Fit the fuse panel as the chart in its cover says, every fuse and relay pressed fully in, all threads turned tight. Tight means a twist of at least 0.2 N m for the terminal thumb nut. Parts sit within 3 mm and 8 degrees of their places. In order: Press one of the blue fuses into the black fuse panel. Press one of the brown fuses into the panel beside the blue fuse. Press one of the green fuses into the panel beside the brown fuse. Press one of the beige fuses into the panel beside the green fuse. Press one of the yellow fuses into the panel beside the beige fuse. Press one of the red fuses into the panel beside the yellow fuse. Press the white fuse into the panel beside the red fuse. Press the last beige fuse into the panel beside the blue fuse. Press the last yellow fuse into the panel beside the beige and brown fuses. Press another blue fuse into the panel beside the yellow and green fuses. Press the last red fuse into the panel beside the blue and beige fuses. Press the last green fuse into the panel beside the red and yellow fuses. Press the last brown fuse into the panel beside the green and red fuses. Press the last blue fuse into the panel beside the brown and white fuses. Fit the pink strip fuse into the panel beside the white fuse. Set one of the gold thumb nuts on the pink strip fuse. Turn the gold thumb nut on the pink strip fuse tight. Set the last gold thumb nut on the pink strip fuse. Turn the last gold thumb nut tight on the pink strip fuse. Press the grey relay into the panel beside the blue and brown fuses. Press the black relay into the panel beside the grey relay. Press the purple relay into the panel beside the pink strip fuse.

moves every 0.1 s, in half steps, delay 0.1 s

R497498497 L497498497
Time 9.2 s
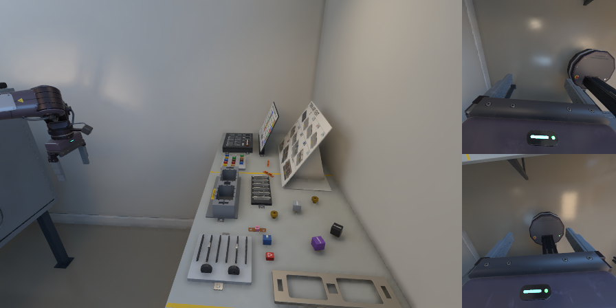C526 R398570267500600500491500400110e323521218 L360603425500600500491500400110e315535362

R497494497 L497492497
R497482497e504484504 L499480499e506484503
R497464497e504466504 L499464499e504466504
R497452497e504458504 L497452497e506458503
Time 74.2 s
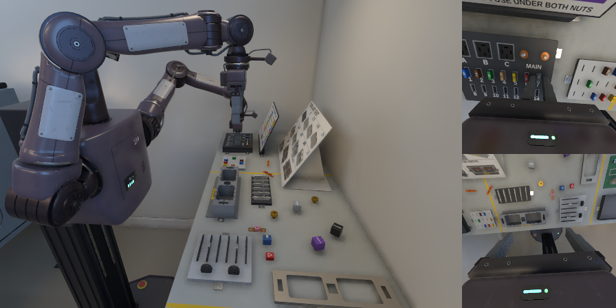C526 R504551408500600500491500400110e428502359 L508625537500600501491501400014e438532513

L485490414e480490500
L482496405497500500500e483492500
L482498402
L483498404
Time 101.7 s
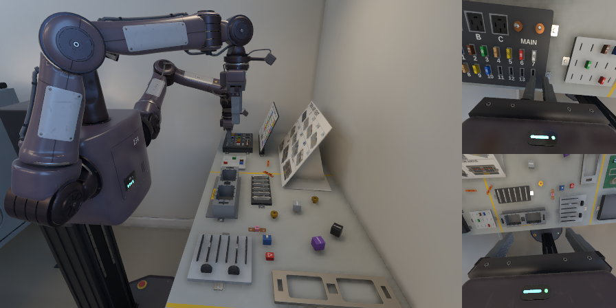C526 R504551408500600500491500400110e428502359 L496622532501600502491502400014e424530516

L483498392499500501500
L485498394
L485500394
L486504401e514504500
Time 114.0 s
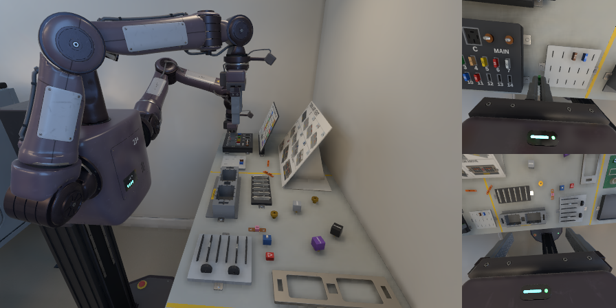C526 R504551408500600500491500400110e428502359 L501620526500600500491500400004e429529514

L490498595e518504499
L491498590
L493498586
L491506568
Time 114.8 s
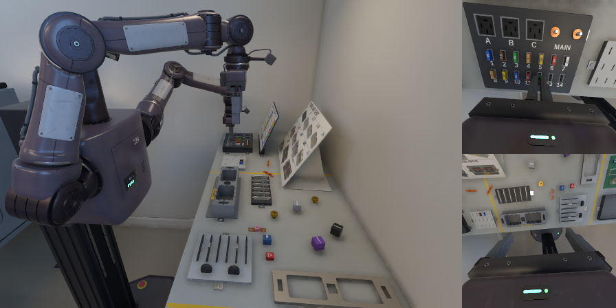C526 R504551408500600500491500400110e428502359 L499624552500600500491500400004e434532515

hold
hold
hold
L497504497
L496508496
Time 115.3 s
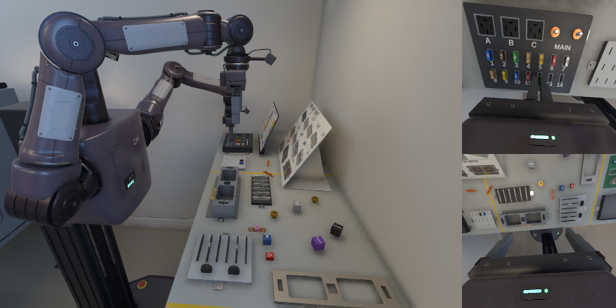C526 R504551408500600500491500400110e428502359 L499624552500600500491500400004e434533515

L496510496
L497508497
L497514497
L497520497
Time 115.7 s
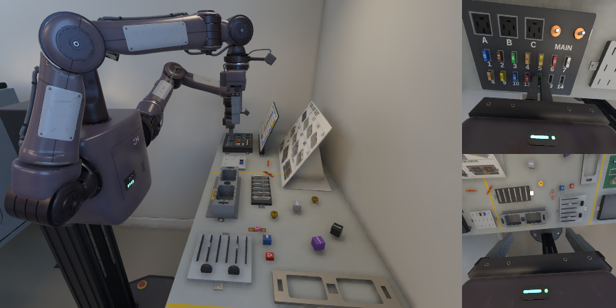C526 R504551408500600500491500400110e428502359 L499626552500600500491500400004e434534515

L496532499
L496534499
L496534499
hold
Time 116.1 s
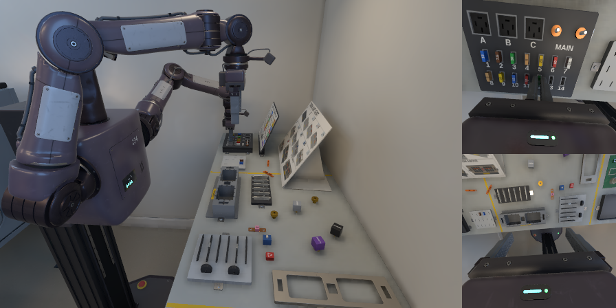C526 R503551407500600500491500400110e429502359 L499628552501600501491501400005e435535516

hold
hold
L496514499
L497502497500500500510
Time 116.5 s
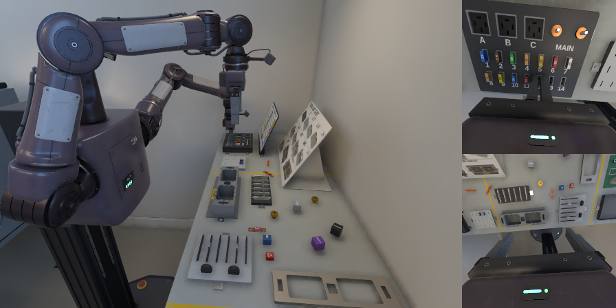C526 R503551408500600500491500400110e429502359 L499628552500600501491501400004e435535516

L497500497
hold
hold
L497496497
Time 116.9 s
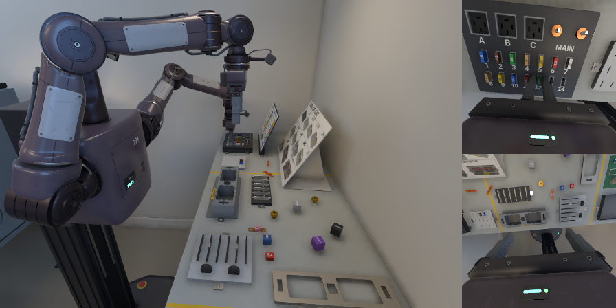C526 R504551408500600500491500400110e428502359 L499628552500600501491501400014e434535516

hold
hold
hold
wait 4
L496480496
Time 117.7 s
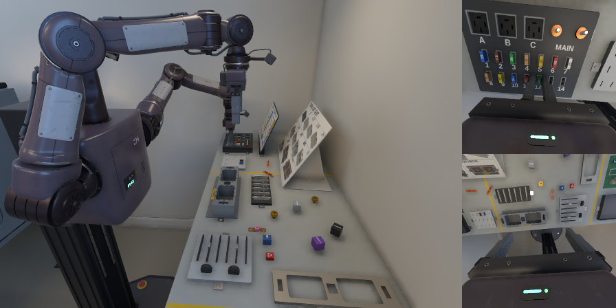C526 R504551408500600500491500400110e428502359 L499628552500600501491501400014e434535516

L497466489
L504470459
L513482428e499484490
L519490411
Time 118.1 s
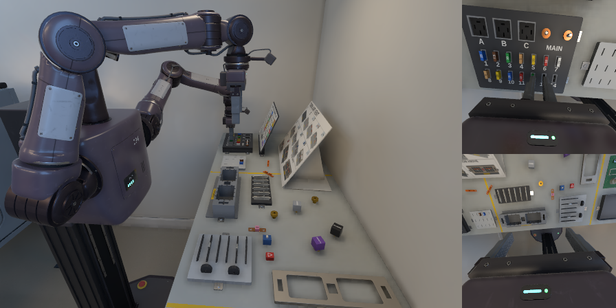C526 R504551408500600500491500400110e428502359 L500623544500600501491501400014e432531514

L520496401497500500500
L519498400
L519498403
L519498403
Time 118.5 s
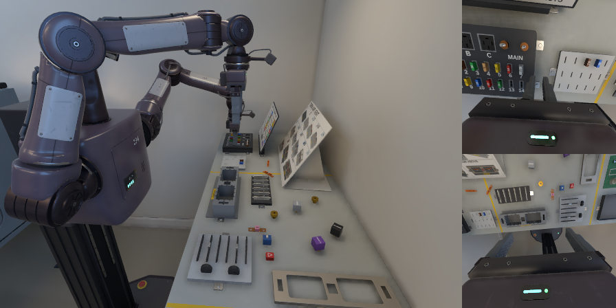C526 R504551408500600500491500400110e428502359 L504622525500600500491500400014e432530514

L520500401
L519500403
L517504410499500501500e537490480
L510520439
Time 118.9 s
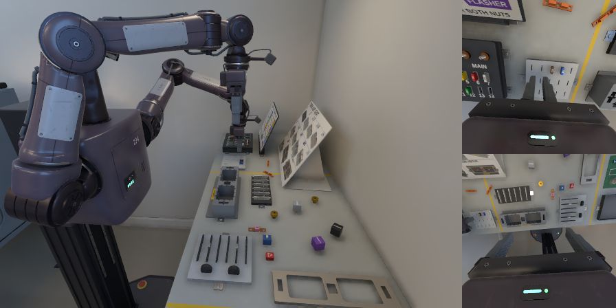C526 R504551408500600500491500400110e428502359 L509623504500600501491501400014e437530512

L504538470
L500544492
L499536499
L499518499
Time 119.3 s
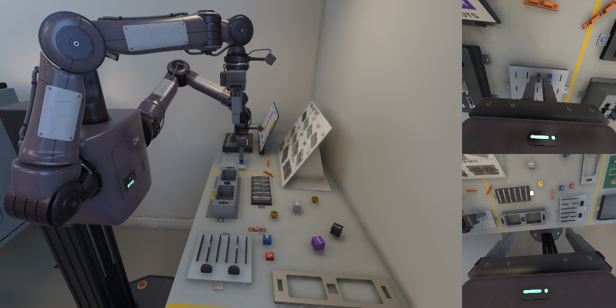C526 R504551408500600500491500400110e428502359 L511631498499600500491500400014e442531511

L497504497
hold
hold
L497498500500500500486
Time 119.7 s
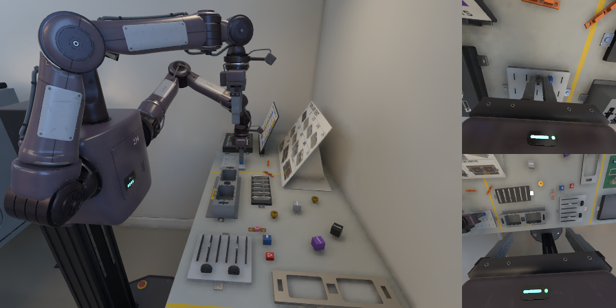C526 R504551408500600500491500400110e428501359 L511632498500600500491500400014e443532511

hold
hold
hold
hold
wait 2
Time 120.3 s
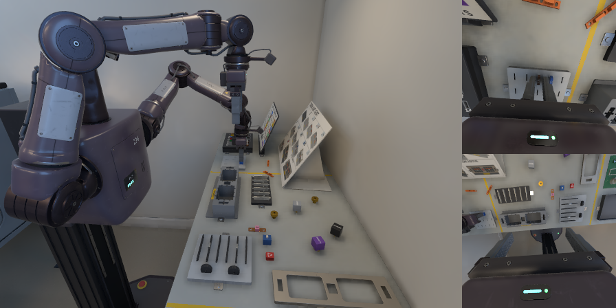C526 R504551408500600500491500400110e428502359 L511632498499600500491500400014e443532511

hold
hold
hold
L499494499
L499480499
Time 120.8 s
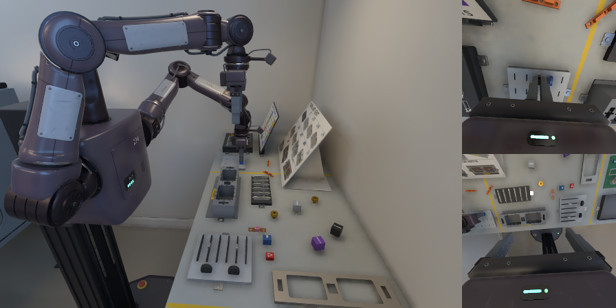C526 R504551408500600500491500400110e428501359 L511632498499600500491500400004e443532511

L497462500
L493446510
L489438528
L481458558
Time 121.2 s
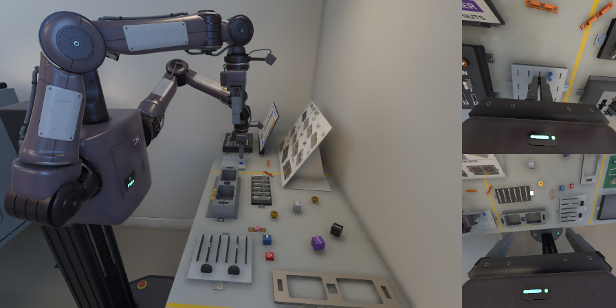C526 R504551408500600500491500400110e428501359 L510625499500600500491500400004e440529511

L476484583
L471498596
L470500597e479504507
L470498595e484500504
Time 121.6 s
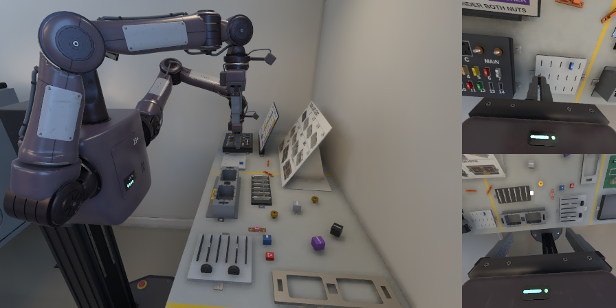C526 R504551408500600500491500400110e428502359 L506620516500600499491499400004e433529513

L471496593501500499500e492502503
L471498590
L474502582
L481514555
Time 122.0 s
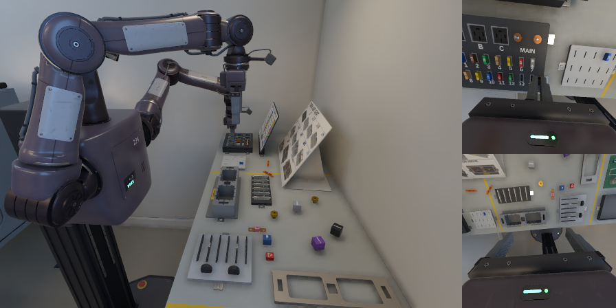C526 R504551408500600500491500400110e428502359 L500620537500600499491499400004e430530514

L490524527
L494516508
L497502500
hold
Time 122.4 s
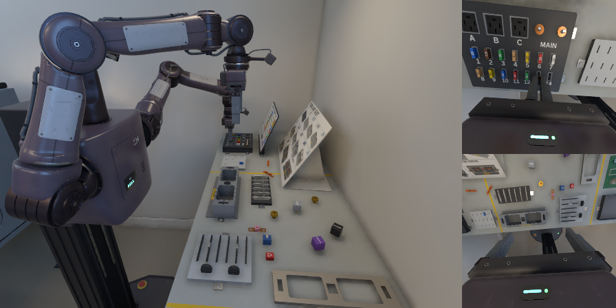C526 R504551408500600500491500400110e428502359 L498624545500600499491499400004e430532516

hold
hold
hold
L499504499
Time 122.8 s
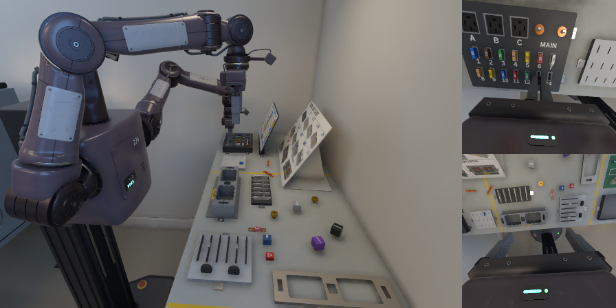C526 R504551408500600500491500400110e428502359 L498624545500600499491499400004e430532516

L499508499
L497508500
L496508499
L497514497
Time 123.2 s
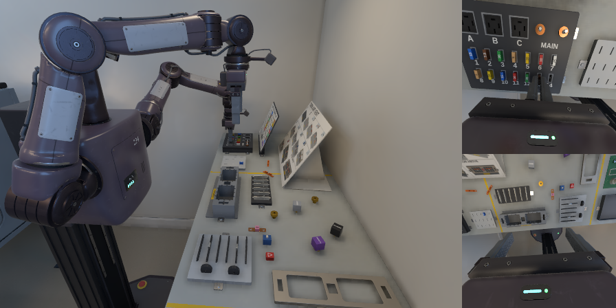C526 R504551408500600500491500400110e428502359 L498626545500600499491499400004e431533516

L497520497
L497528497
L496536499
L496534499
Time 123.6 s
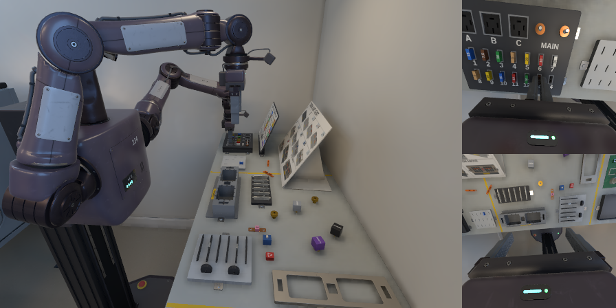C526 R503551408500600500491500400110e429502359 L498628545501600500491501400005e431535517

L496530499
hold
hold
L497514497500500500500
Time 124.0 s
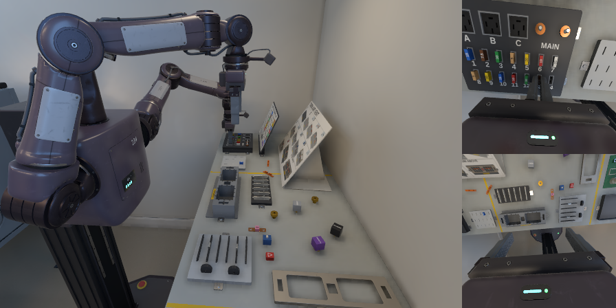C526 R503551408500600500491500400110e429502360 L498628545501600500491500400004e432535517

L497502497500498500510
L499498499
hold
hold
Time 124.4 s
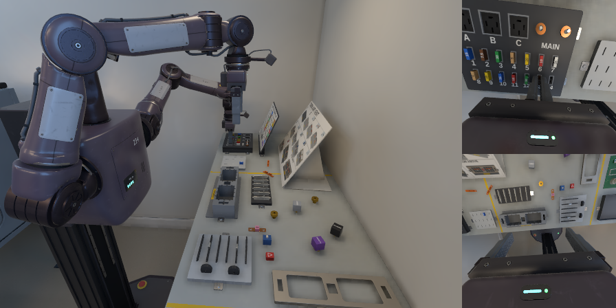C526 R504551408500600500491500400110e429502359 L498628545500600500492500400004e431534517

hold
L497498497
hold
hold
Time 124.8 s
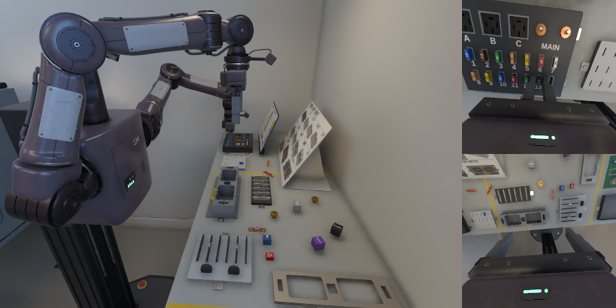C526 R504551408500600500491500400110e428502359 L498628545500600500492500400014e431534517

hold
hold
L499482496
L500468489
L507470459
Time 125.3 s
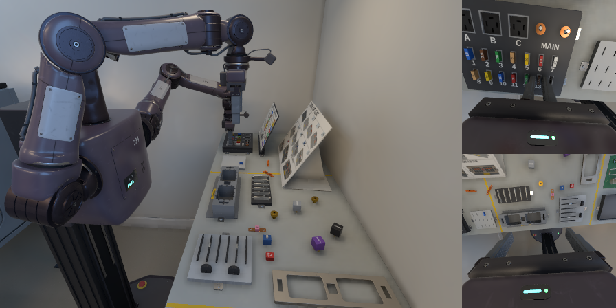C526 R504551408500600500491500400110e428502359 L498626545501600500492500400014e430533516

L512482427e503486492
L517492410
L519496403
L519500400
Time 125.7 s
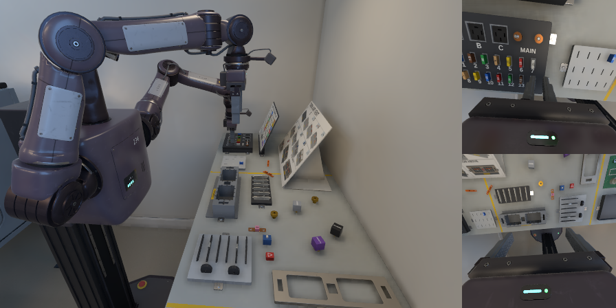C526 R504551408500600500491500400110e428502359 L501622532501600501492501400014e430531515

L519498403
L519498403
L520498401
L519500403
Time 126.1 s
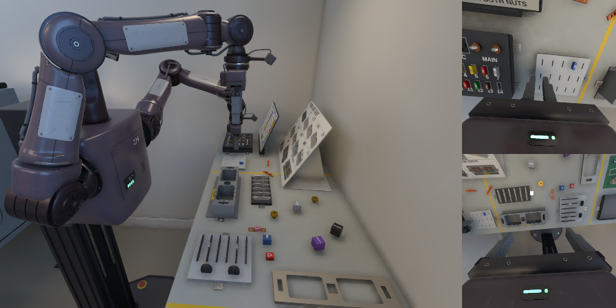C526 R504551408500600500491500400110e428502359 L506622508500600501492501400014e435530513

L517504412
L510522442
L503540472497502500500e527508493
L500542492
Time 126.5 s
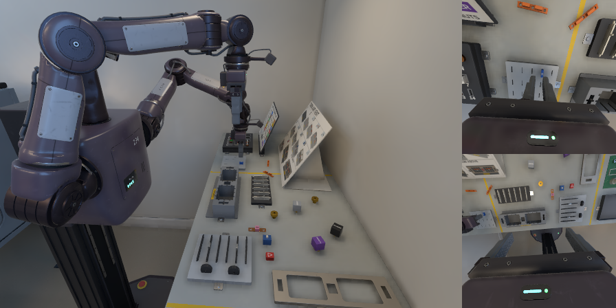C526 R504551408500600500491500400110e428502359 L510625493500600501492501400014e441530510

L499534499
L499520499
hold
hold
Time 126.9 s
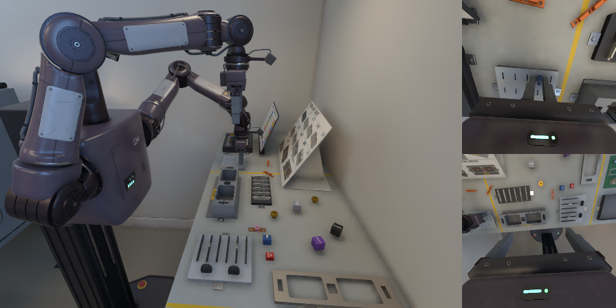C526 R504551408500600500491500400110e428502359 L510633492500600500491500400014e444532511

hold
L496498499500500500486
hold
hold
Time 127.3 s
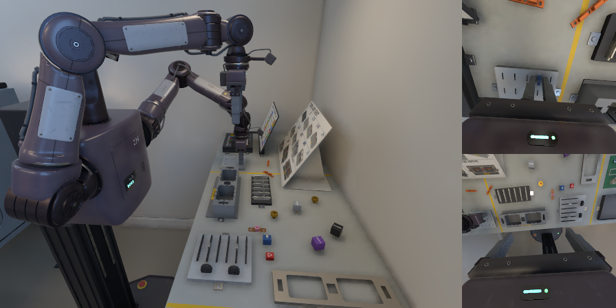C526 R504551408500600500491500400110e428502359 L510633492500600500491500400014e443532511

hold
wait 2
L499496499
L499480499
L497462500
